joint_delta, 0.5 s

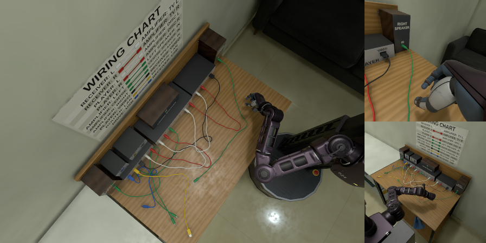R joints 63 22 100 137 133 70 -172, 43 -554 107, 19 -46 -87, -92 -40 1, 9, tips 12 24 105, 13 55 105, 5 37 62, -8 34 56, -18 33 50. Torso joints 560. Base. Camera 561 -583 1240, -19 -15 -97, -61 79 0

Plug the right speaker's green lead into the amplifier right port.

R528321433490493468523500t500500500i500500500m500499500l501500500 B500500500
